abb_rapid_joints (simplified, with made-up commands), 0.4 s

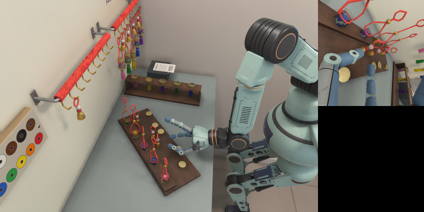R joints -42 41 130 41 -76 54, 455 248 848, 95 3 -31, 18 -86 48, 91, tips 0 -24 147, 97 55 127, -21 12 146. Torso joints 210. Base. Camera 379 804 1564, 16 -70 -69, -97 -23 0
MoveAbsJ [-41.6,41.4,130.4,41.0,-76.1,54.0], v10, fine, tool0;
g_MoveTo 90.8;
Set_thumb [0.0,-24.2,146.7];
Set_index [97.0,55.4,127.4];
Set_middle [-21.1,12.0,146.3];
Set_torso [209.6];
Set_base [0.0,0.0,0.0];

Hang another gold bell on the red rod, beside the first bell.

MoveAbsJ [-39.9,42.4,127.7,39.7,-74.6,53.1], v50, fine, tool0;
g_MoveTo 90.9;
Set_thumb [0.0,-24.1,146.3];
Set_index [98.1,56.0,126.2];
Set_middle [-20.4,11.7,146.5];
